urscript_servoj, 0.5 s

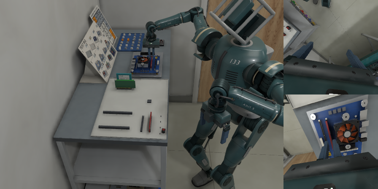R joints 77 124 -89 105 -85 79 -74, 170 -612 959, 1 0 -100, 82 -57 0, 14. L joints 106 58 -84 108 105 -105 53, 413 263 1114, 0 0 -100, 0 100 0, 110. Torso joints 412. Base. Camera 1015 811 1916, -37 -70 -62, -87 50 -4
servoj([1.3392, 2.1665, -1.5448, 1.8369, -1.4818, 1.3708, -1.2980]) # right
rq_move(223) # right
servoj([1.8490, 1.0096, -1.4710, 1.8930, 1.8249, -1.8383, 0.9254]) # left
rq_move(0) # left
set_torso([0.412])
set_base([0.000, 0.000, 0.0000])

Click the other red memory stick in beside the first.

servoj([1.3109, 2.0991, -1.4888, 2.0205, -1.5095, 1.3774, -1.0398]) # right
rq_move(205) # right
